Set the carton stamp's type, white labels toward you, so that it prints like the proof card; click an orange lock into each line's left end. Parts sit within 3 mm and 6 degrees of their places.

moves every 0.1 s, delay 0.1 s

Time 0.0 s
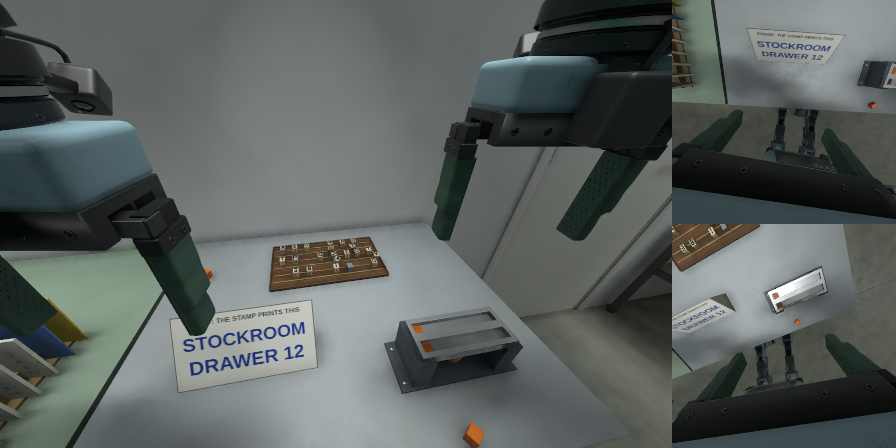C532 R539527290500600500600500500110e606499263 L460533272501600500600499500110e387503262 E500532

hold
R500497499e498508509 L500497500e502503506
R500489499e495518522 L500489499e505505513
R500481500e493509520 L500481500501500500500e507502515
R500476500501500500500e495491508 L500476500e508497514
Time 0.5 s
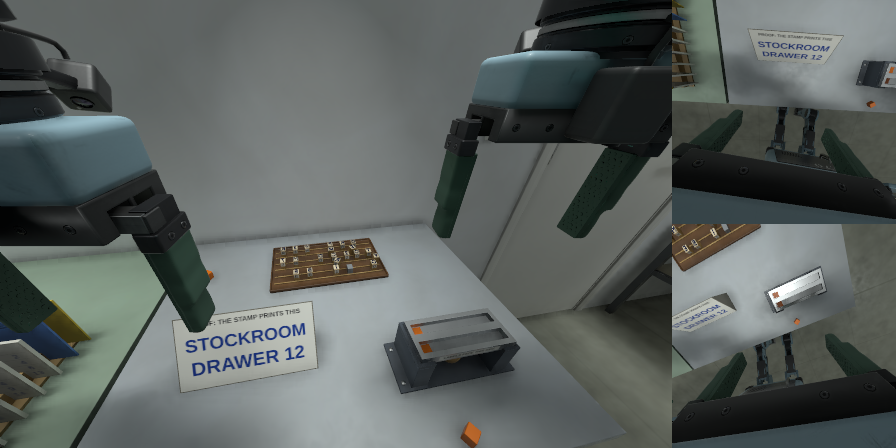C532 R539527290500600500600500500110e605506268 L460532273501600500600499500110e388507266 E500532

R500475499e497479499 L500475499e508493511
R500479500500500500500e499479497 L500479500e507492508
R500486501499500500500e500483498 L500486501e505494507
R500496502499500500500e501492499 L500495502499500500500e503500506
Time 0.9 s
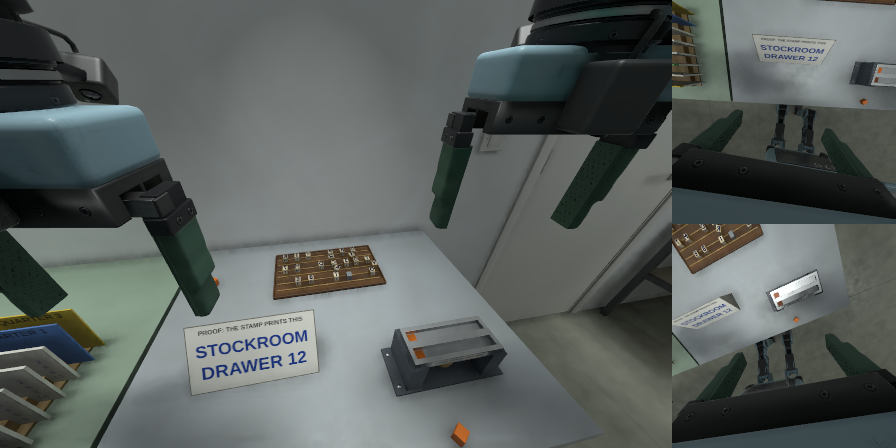C532 R539526293500600500600500500110e603509273 L460532275501600501600499500110e391514273 E500532

L500500501
hold
hold
hold
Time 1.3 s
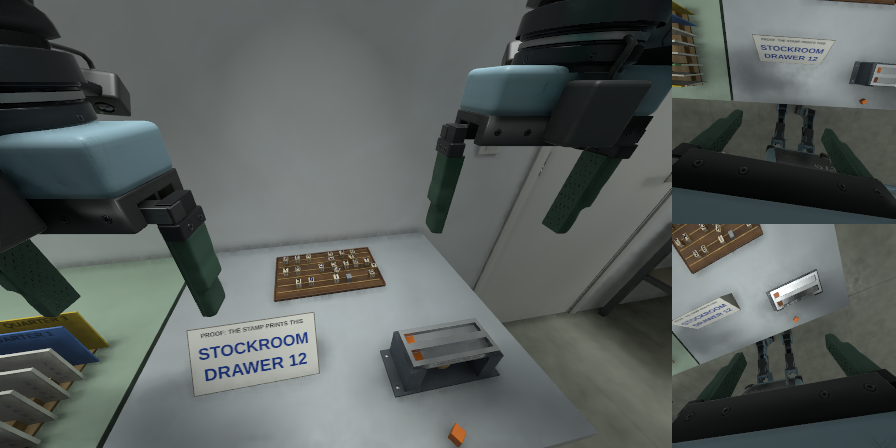C532 R539528294500600500600500500110e603509273 L460534276501600500600499500110e392516275 E500532

B500500499
B501499493
B504498482
B506496468
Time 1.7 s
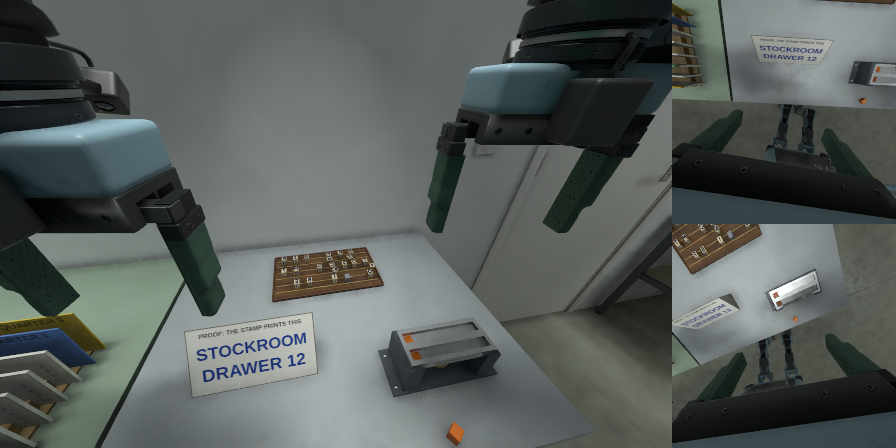C532 R539528294500600500600500500110e603509273 L460534276501600500600499499110e391516275 E500532

B509494455
R501500501 B511492445
B512491437
B513490430
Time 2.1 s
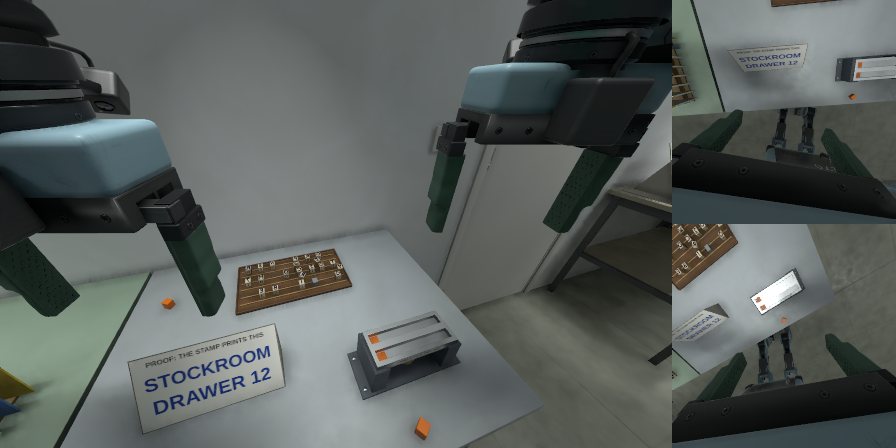C532 R539528294500600500600500500110e601509275 L460534276501600500600499499110e389516272 E500532

B514489425
B514489424
B514489424
B514490428
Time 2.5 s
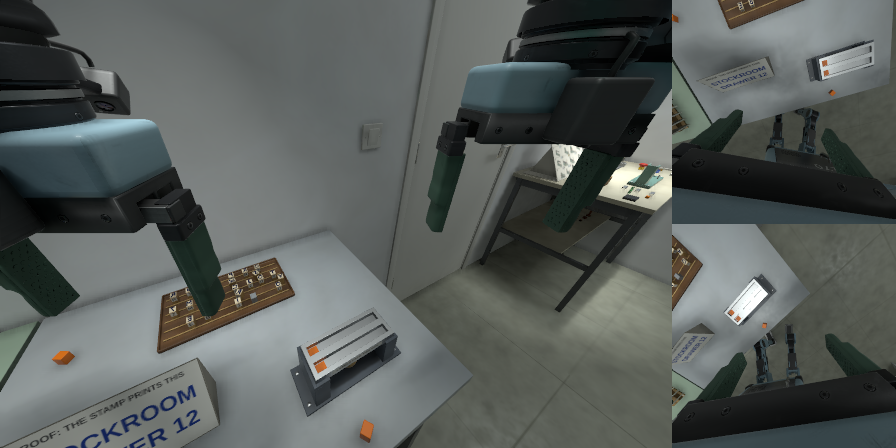C532 R539528294500600500600500500110e600509275 L460534276501600500600499500110e389516271 E500532

B513491434
B511492442
B509493452
B507495464
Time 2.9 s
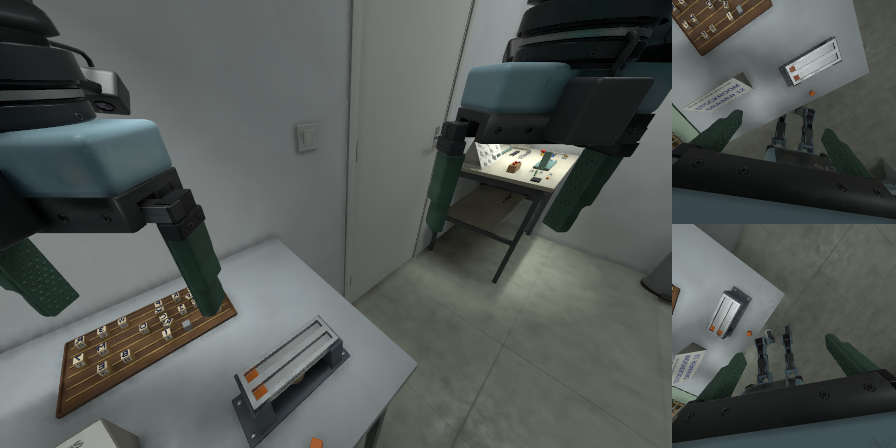C532 R539528294500600500600500500110e601509274 L460534276501600500600499500110e390516272 E500532

B504497477
B502499490
hold
hold
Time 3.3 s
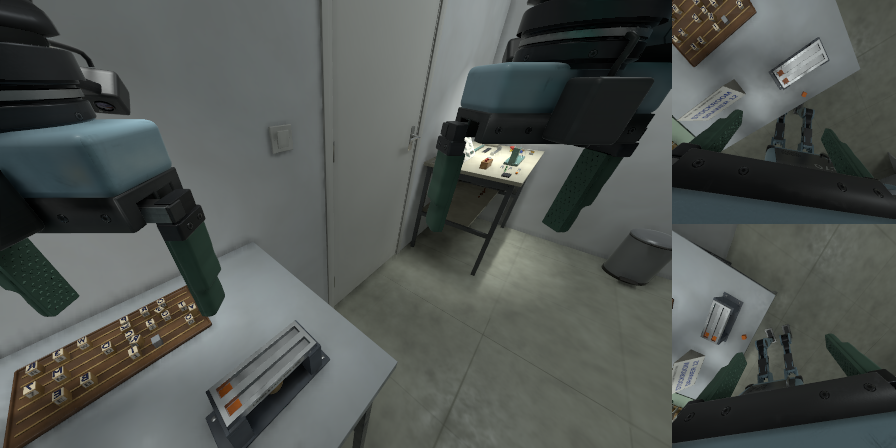C532 R539528294500600500600500500110e603509273 L460533276501600500600499500110e392516275 E500532

hold
hold
E501500
E515506
E543516
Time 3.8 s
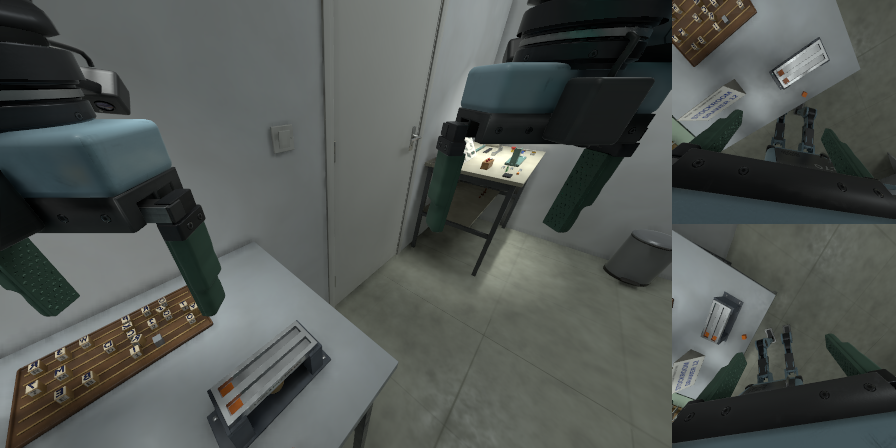C532 R539528294500600500600500499110e603509272 L460533276501600500600499499110e392516276 E500532

E577530
E607542
E626549
E630550
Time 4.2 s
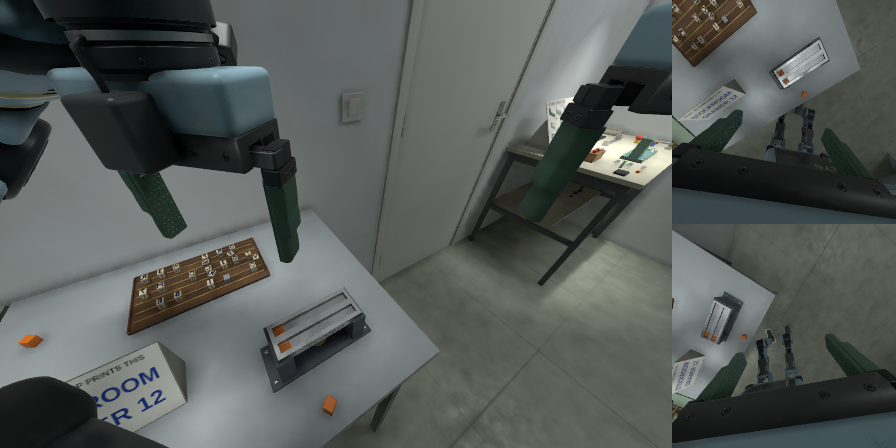C540 R559525279500600500595500467110e613505238 L479530287501600499594499467110e414513308 E519539

E617545
E590534
E554521
hold
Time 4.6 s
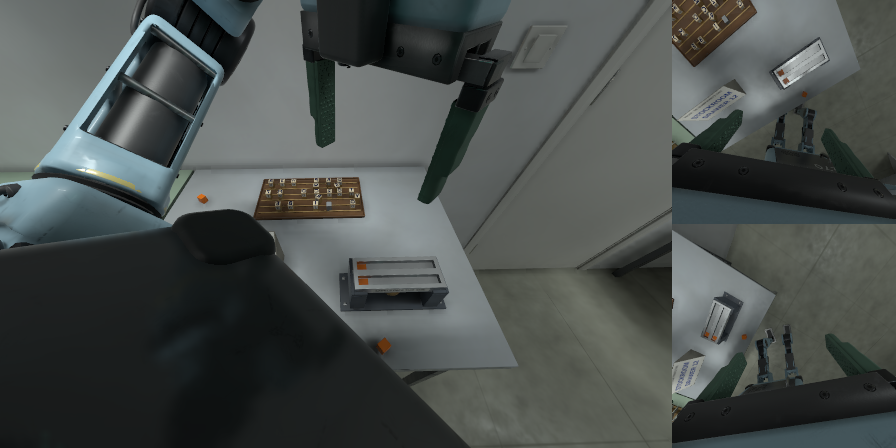C550 R577520248500600500569500427110e606501186 L510526292501600499569499427110e462508341 E546550

hold
hold
hold
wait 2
L498503505e491499502
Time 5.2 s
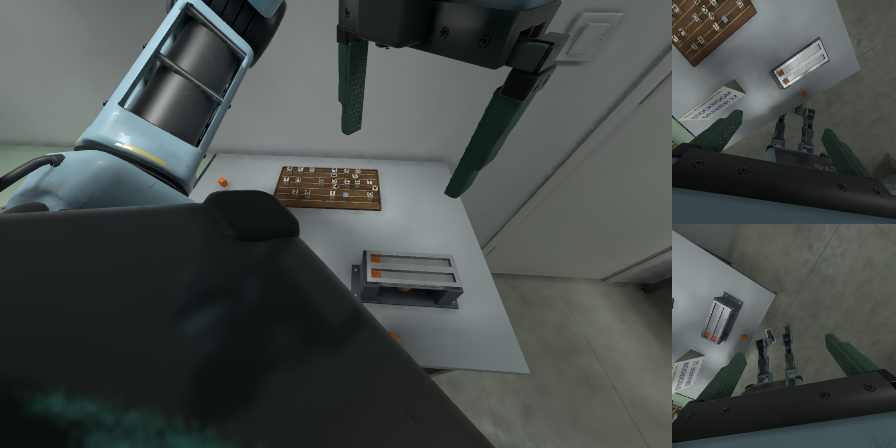C552 R578520244500600500565500424110e604501181 L513526292501600499565499424110e468508343 E550551

L496506512500501500500e481498504
L493510523500503500500e470500506
L490514532500506500500e461503507
L487519543500510500500e452507507
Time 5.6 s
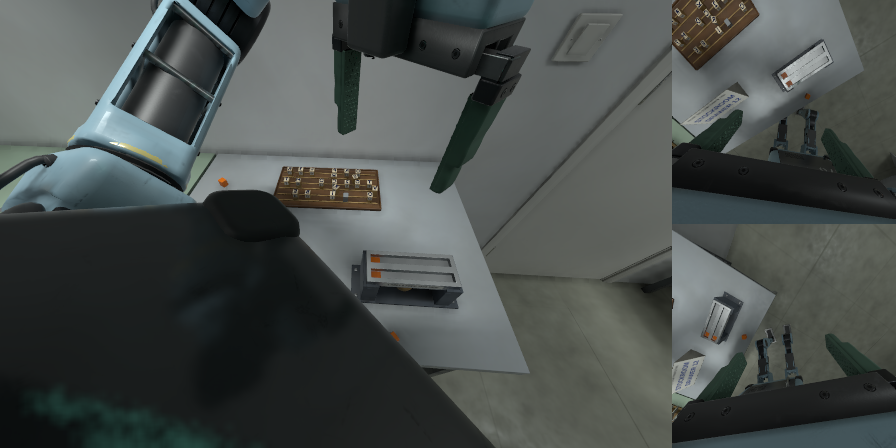C552 R578520244500600500565500424110e604501181 L512528297501600499563499422110e460508345 E550551

L484523551500513500500e448511505
L483525555500514500500e454519504
L483525556500515500500e461524503
L483526557500516500500
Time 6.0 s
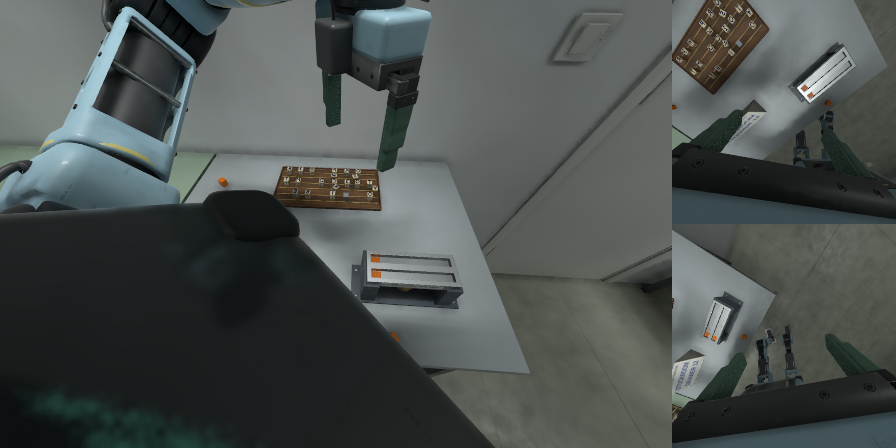C552 R578520244500600500565500424110e604501181 L504539321500600499546499411110e436516348 E550551

L484526556501516500500
L484526556501515500500
L484527556501515500500
L484529556501515500500
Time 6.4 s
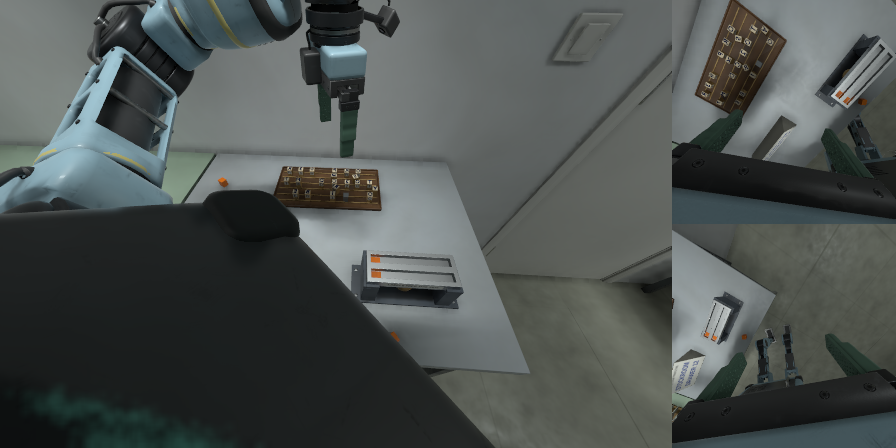C552 R578520244500600500565500424110e604501181 L498549343500600499528499404110e426524348 E550551

L484531555501516500500
L485533553501515500500e488510496
L487533548501513500500e493507498
L490530536501510500500
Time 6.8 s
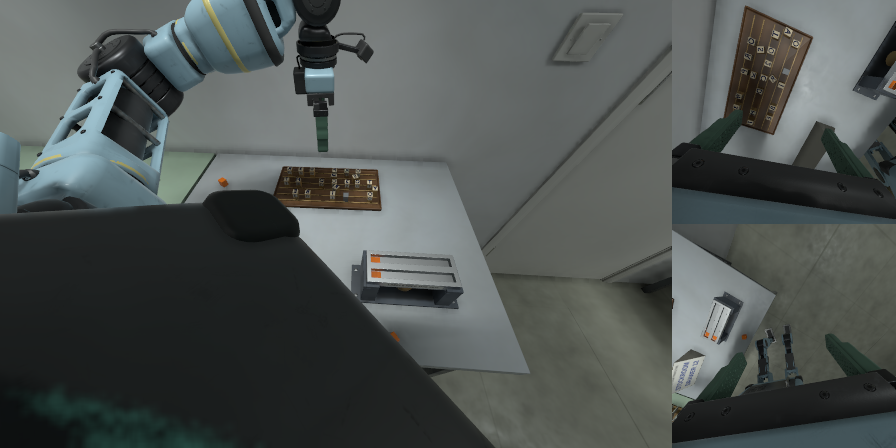C552 R578520244500600500565500424110e604501181 L491563366500600499505499400110e419530346 E550551

L494527524501506500500
L498521514501503500500
L499515507
L500510502
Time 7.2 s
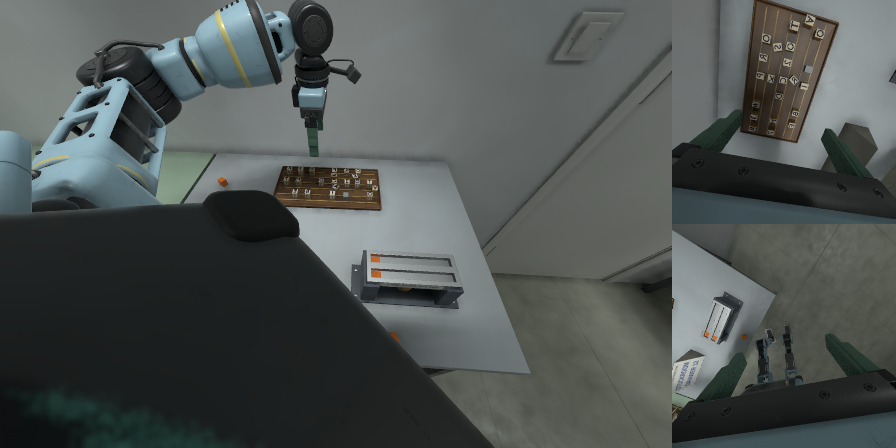C552 R578520244500600500565500424110e604501181 L487574378500600500495500400110e418533346 E550551

L500507500
hold
hold
hold
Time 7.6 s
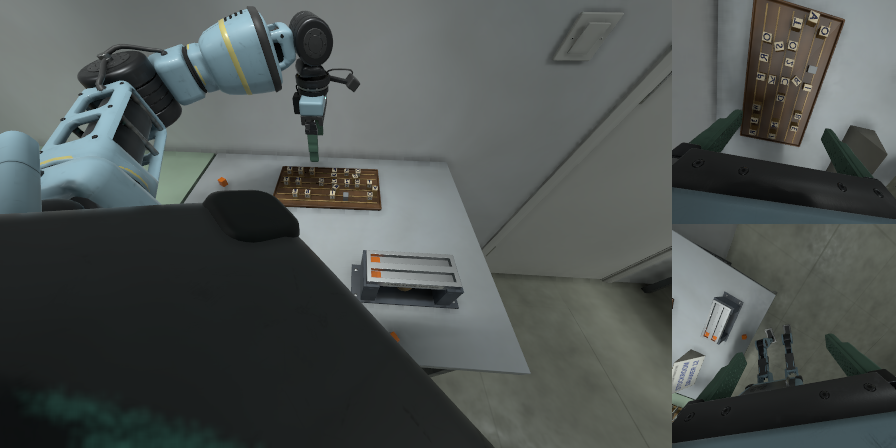C552 R578520244500600500565500424110e604501181 L487577378500600500495500400110e418534346 E550551

hold
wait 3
L505500501500501500460
L510500502500504500460
L517508504500516500460
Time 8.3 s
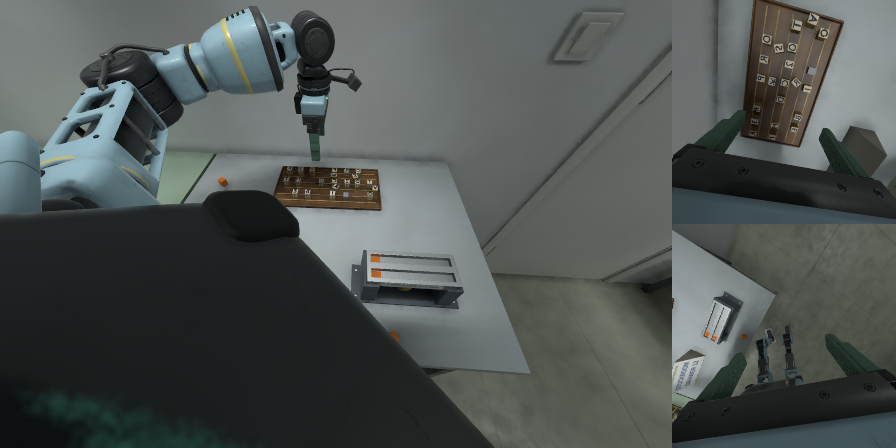C552 R578520244500600500565500424110e604501181 L488577379500600500494500400096e418534346 E550551

L524517506500528500460
L529525507500538500460
L531528508500545500466e529505507
L531530508500547500500e530505506
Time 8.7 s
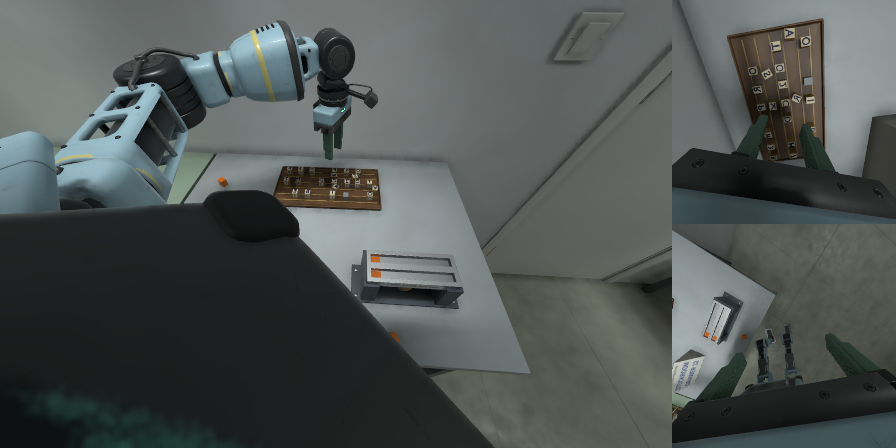C552 R578520244500600500565500424110e604501181 L499585381500600500451500413038e427535349 E550551

L530530507500546500500e531507505
L525529506500540500500e525509503
L521525505500532499500
L514519503500520499500
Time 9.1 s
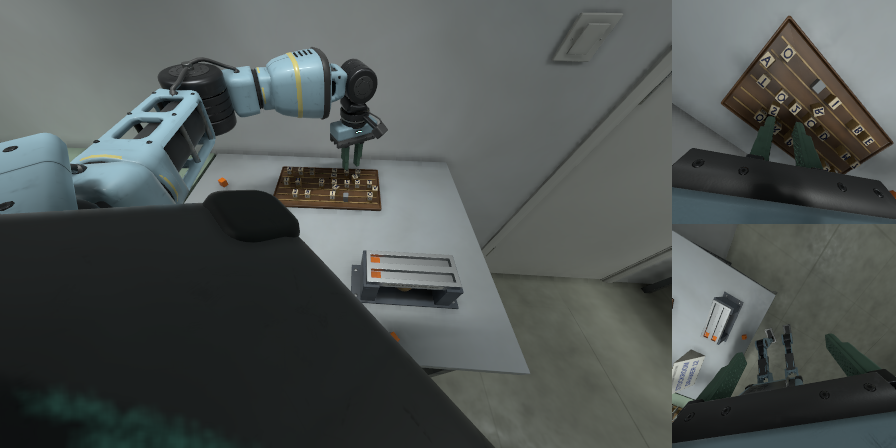C552 R578520244500600500565500424110e604500181 L511598384499600500409499459026e440538351 E550551

L508513502501509499500
L503509501501502500500
L501506500
L501504500
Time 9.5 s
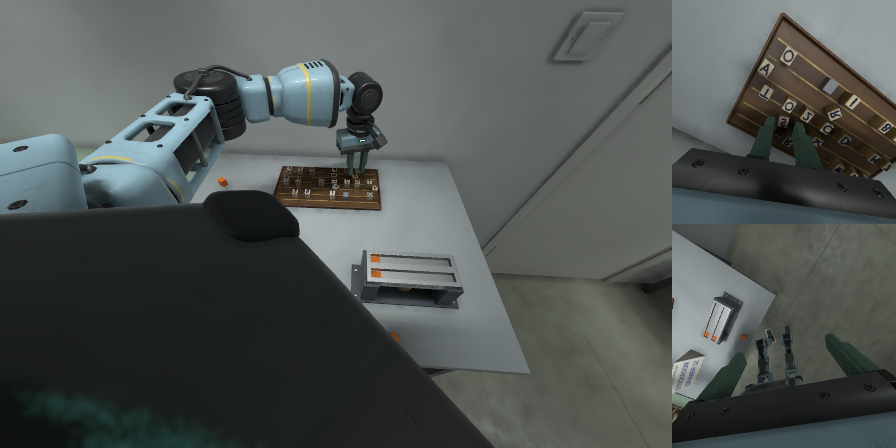C552 R578520244500600500565500424110e604501181 L514603385500600500404500471026e444541351 E550551

hold
hold
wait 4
L499506500500500500493
L499513500
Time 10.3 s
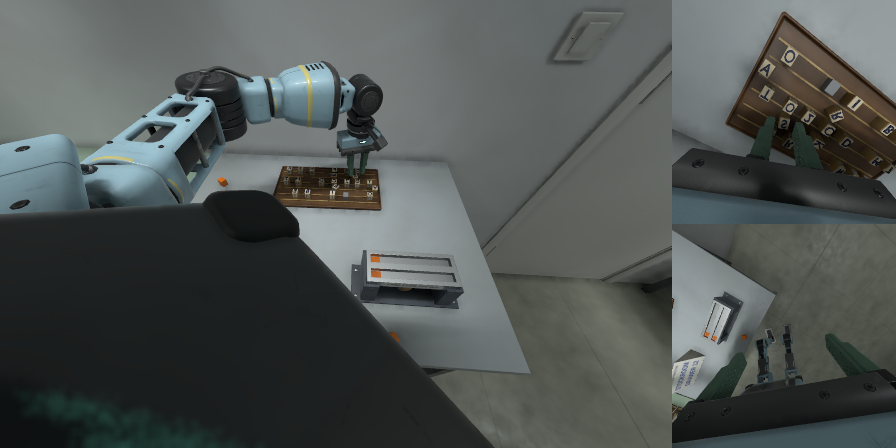C552 R578520244500600500565500424110e604501181 L514604385500600500404500471026e445541351 E550551

L500517500
L501515500
L500510500
hold
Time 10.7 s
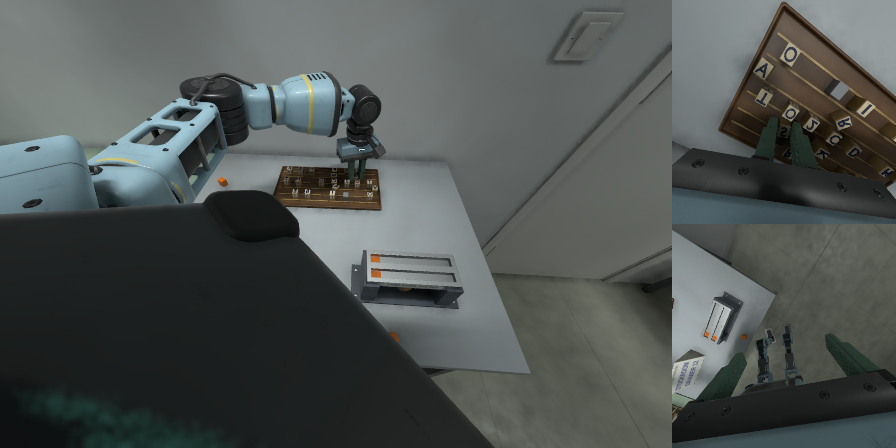C552 R578520244500600500565500424110e604501181 L514610385500600500404500471019e445544351 E550551

hold
hold
L500500500500500500481
hold
hold
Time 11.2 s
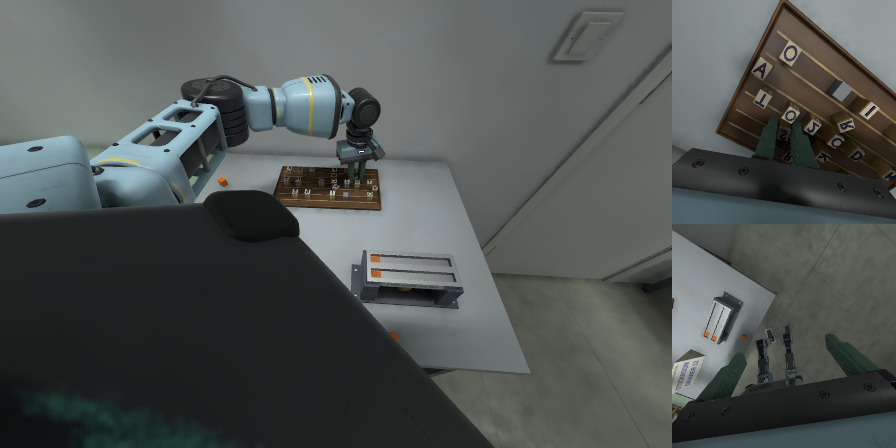C552 R578520244500600500565500424110e604501181 L514611385500600500404500471014e445544351 E550551

hold
L500496500
L500490500
L501481498500499500500
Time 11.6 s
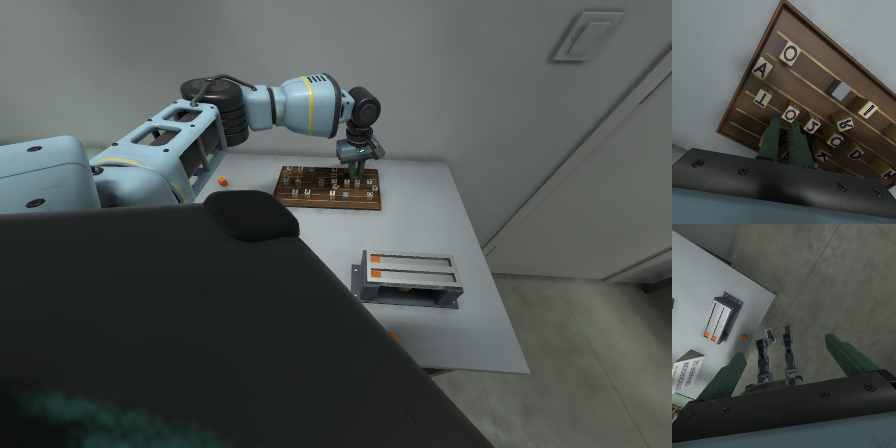C552 R578520244500600500565500424110e604501181 L514610385500600500404500471014e445544351 E550551

L502473496
L507470486500490500500e498486500
L514473470500476500500e500487500
L518479461499465500500e504491500
